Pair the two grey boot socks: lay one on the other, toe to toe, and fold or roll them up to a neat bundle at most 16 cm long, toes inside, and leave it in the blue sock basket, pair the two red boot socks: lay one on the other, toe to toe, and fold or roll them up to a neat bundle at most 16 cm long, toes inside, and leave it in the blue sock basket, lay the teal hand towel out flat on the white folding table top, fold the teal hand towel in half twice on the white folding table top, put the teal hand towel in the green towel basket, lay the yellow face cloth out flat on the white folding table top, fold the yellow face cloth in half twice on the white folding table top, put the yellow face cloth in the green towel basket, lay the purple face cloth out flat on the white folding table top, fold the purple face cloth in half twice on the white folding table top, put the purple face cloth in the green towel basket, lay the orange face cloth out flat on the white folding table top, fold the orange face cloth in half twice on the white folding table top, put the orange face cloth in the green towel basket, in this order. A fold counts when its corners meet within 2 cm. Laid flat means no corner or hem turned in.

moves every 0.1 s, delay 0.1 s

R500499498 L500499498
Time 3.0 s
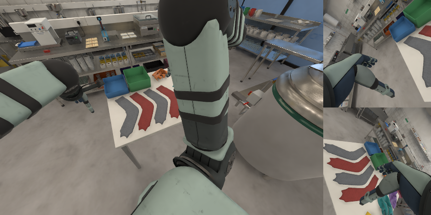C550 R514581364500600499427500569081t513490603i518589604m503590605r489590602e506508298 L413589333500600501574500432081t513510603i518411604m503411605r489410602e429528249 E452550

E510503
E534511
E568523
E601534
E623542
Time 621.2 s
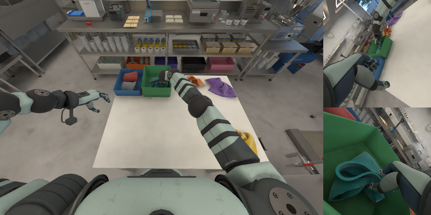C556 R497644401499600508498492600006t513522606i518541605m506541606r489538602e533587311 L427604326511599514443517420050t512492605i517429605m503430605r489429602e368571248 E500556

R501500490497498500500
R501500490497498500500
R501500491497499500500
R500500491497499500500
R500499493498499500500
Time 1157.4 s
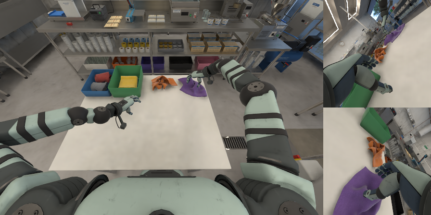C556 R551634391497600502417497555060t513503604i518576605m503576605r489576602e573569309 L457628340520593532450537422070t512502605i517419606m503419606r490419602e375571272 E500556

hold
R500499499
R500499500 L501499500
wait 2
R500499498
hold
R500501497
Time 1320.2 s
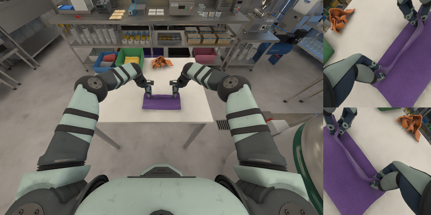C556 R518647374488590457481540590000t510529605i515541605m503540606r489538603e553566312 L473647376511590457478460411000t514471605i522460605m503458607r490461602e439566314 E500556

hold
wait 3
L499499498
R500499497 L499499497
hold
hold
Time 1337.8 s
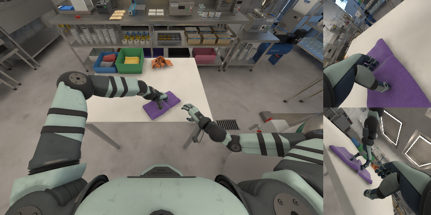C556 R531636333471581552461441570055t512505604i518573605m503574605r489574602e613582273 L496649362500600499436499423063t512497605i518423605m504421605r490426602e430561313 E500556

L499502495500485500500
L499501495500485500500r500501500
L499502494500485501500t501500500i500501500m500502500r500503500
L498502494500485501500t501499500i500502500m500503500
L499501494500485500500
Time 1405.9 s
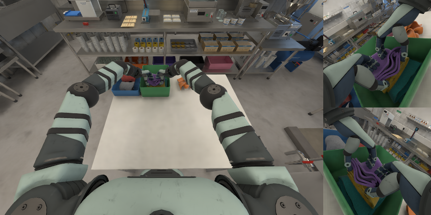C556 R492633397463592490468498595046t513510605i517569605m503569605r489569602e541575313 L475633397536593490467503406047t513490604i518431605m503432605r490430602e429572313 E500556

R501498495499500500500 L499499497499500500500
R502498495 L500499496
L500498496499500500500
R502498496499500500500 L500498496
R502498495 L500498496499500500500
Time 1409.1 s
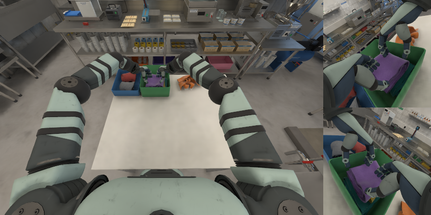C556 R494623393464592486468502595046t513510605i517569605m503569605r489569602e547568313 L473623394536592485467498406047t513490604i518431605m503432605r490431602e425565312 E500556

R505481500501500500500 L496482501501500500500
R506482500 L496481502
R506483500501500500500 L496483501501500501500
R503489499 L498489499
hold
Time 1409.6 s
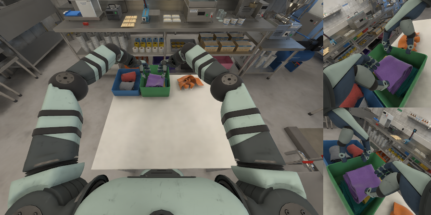C556 R496614395464593487468501595046t513510605i517569605m503569605r489569602e546563312 L471614395535593487467499406047t513490604i518431605m503432605r490431602e426560311 E500556

hold
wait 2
L500499498
L500500498t500496500i500504500m500503500r500503500
L501501499501500501500t500495500i500505500m500505500r500505500
L502503499503500502500t500495500i500505500
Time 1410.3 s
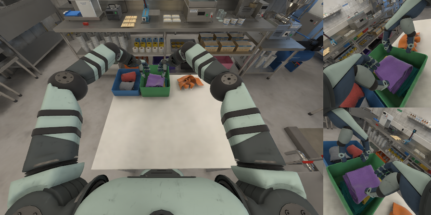C556 R496614395464593487468501595046t513510605i517569605m503569605r489569602e546563312 L471614395535593487467499406044t513489604i518433605m503433605r490432602e426560311 E500556

L502505500505500504500t500496500i500505500m500505500r500505500
L502507500506499505500t500496500m500505500r500505500
L503509501507499506500t500496500i500504500m500505500r500505500
L503509501507499506500t500496500i500504500m500505500r500505500
L503510501507500507500t500496500m500505500r500505500
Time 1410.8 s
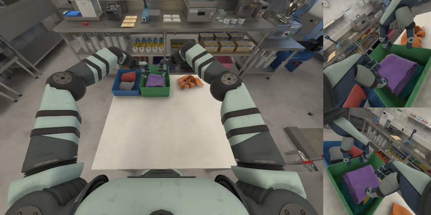C556 R496614395464593487468501595046t513510605i517569605m503569605r489569602e546563312 L472618397527596496468505406030t513483604i518440605m503441605r490440602e425560311 E500556

L503510501507500507500t500496500i500504500m500505500r500505500e502508502
L503511501508500507500t500496500i500504500m500505500r500505500
L502510502507499506500t500496500m500505500r500505500
R501500497 L503510501505499504500t500495500i500504500m500505500r500505500
L503510501504500503500i500504500m500505500r500505500
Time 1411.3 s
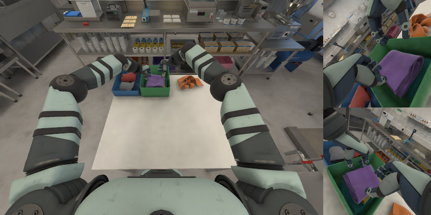C556 R496615395464593487468501595046t513510605i517569605m503569605r489569602e546563312 L472624399516598508467513406018t513477605i518445605m503448605r490448602e424563311 E500556

L502510502503500502500t500495500m500505500r500505500
L501510502502500502500t500495500i500504500m500505500r500505500
L501511501502500502500t500495500i500504500m500505500r500505500
L502510501502500501500t500495500i500504500m500505500r500505500
L501509501502500501500t499495500i500504500
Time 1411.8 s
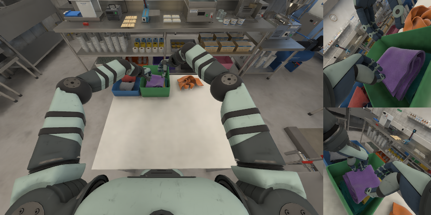C556 R496615395464593487468501595046t513510605i517569605m503569605r489569602e546563312 L473631400512598513467516407005t513470605i518451605m503456605r490455602e426566312 E500556

L501506500t499495500i500504500
L501504499t500495500i500504500
L500502499i500505500
Lt501496498i500502499m500501499
Lt501493498i500503499m500504499r500502500
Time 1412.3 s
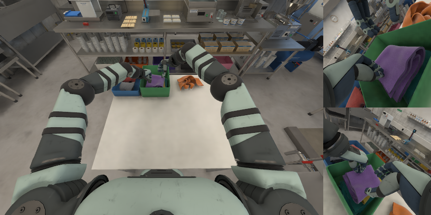C556 R496615395464593487468501595046t513510605i517569605m503569605r489569602e546563312 L473634401511598514467517407000t513465605i518456606m503458605r490458602e427569312 E500556

Li499503498r500504500
hold
hold
hold
L500499499t500496498i500503499m501500499r500496500
Lt500497499i500502500r500496500
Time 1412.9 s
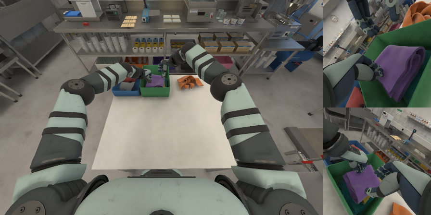C556 R496615395464593487468501595046t513510605i517569605m503569605r489569602e546563312 L473634401511598514467517407000t513464605i517456605m503460605r490462602e427569312 E500556

L500499499t500496499
Li500503499
hold
Lm500501500
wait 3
Li500502499
hold
L500500498
L501502498i500503499
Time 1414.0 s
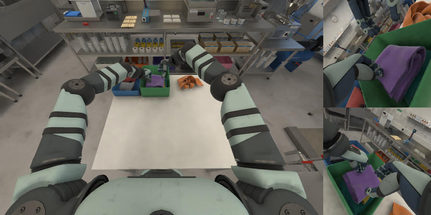C556 R496615395464593487468501595046t513510605i517569605m503569605r489569602e546563312 L473633401511598514467517407000t513463605i518455605m504458606r490458602e427569312 E500556

L501504498
L501504498501500501500t501494498i499504499m500504499r500504500
L500504498
L500504498
L500504499
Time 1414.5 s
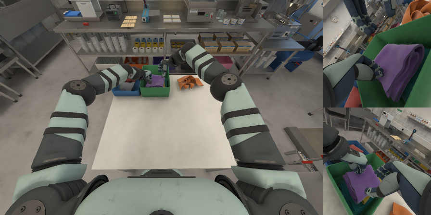C556 R496615395464593487468501595046t513510605i517569605m503569605r489569602e546563312 L473636401511598515466518407000t513463605i517455606m504459606r490461602e427570313 E500556

L501504498
L501504498
L500498499
hold
hold
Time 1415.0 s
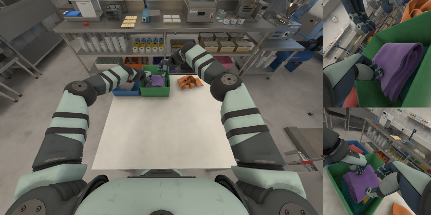C556 R496615395464593487468501595046t513510605i517569605m503569605r489569602e546563312 L473637402511598515466518407000t513463605i517455606m503460606r490462602e428571313 E500556

L500500498
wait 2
L500499497
L500499496
L500499495500499500500
L500500495
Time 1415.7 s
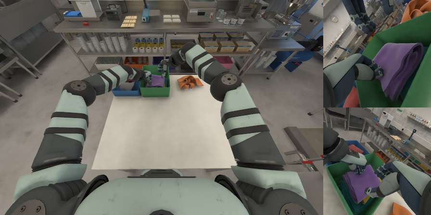C556 R496615395464593487468501595046t513510605i517569605m503569605r489569602e546563312 L473637401511598515466518407000t513463605i517455606m503460606r490462602e427570313 E500556

L500500495
L500500495
L500499496
L500499496
hold
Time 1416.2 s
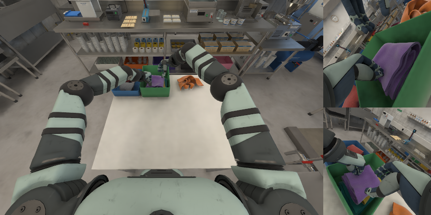C556 R496615395464593487468501595046t513510605i517569605m503569605r489569602e546563312 L473637399511598515467518407000t513463605i517455606m503460606r490462602e425570312 E500556

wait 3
L501499498
L501499497499501499500
L501498497498501500500
L500499497
L501499496498500501500
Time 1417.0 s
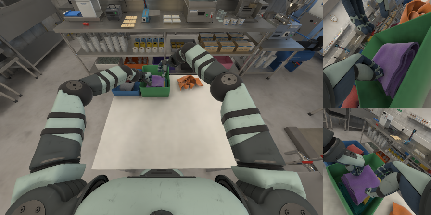C556 R496615395464593487468501595046t513510605i517569605m503569605r489569602e546563312 L473637399511598513467516407000t513463605i517455606m503460606r490462602e425569312 E500556

L500499495498500501500
L501498496498500501500
L500499496498500501500
L500499496498500501500
L500500496498500501500
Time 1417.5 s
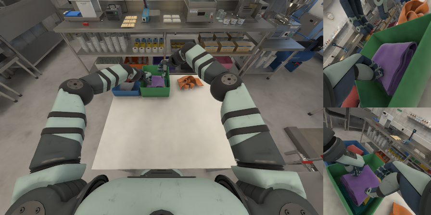C556 R496615395464593487468501595046t513510605i517569605m503569605r489569602e546563312 L474636397509599510466513407000t513463605i517455606m503460606r490462602e426568312 E500556

hold
L500499498499500500500
L500499498
hold
hold
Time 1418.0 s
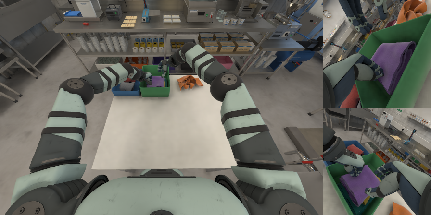C556 R496615395464593487468501595046t513510605i517569605m503569605r489569602e546563312 L473637396509599507466510406000t513463605i517455606m503460606r490462602e427568312 E500556

hold
L500497498
L500494498
L500488498499500499500
L500483498498501498500
L499479499496500497500
L499478498495500497500
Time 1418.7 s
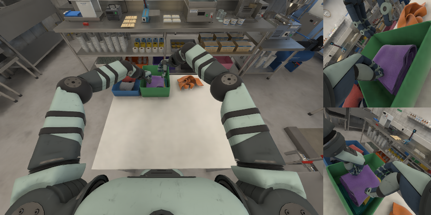C556 R496615395464593487468501595046t513510605i517569605m503569605r489569602e546563312 L473632396510599506466509406000t513463605i517455606m503460606r490462602e426565312 E500556

L499477497495500496500
L499477496495500496500
L498479496495499496500t500497499i500503499m500499499r500496500
L499482496496500497500
L500486496497500498500m500500499
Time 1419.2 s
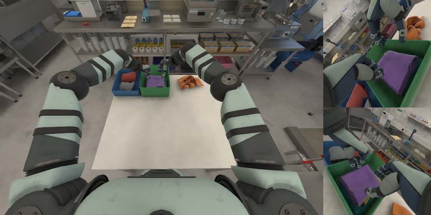C556 R496615395464593487468501595046t513510605i517569605m503569605r489569602e546563312 L473621395517598497467503406000t513463605i517455606m503459606r490461602e427560311 E500556

L500491497498500498500
L500496497499500499500
hold
hold
hold
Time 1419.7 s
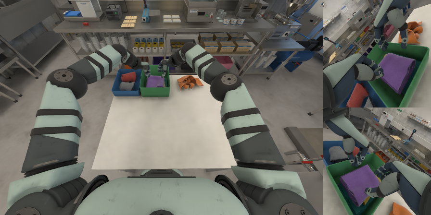C556 R496615395464593487468501595046t513510605i517569605m503569605r489569602e546563312 L473617394520598494467501406000t513463605i517455606m503458605r490458602e427558311 E500556

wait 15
B500498500
B501491500
B502478500
B503464500
B503452501
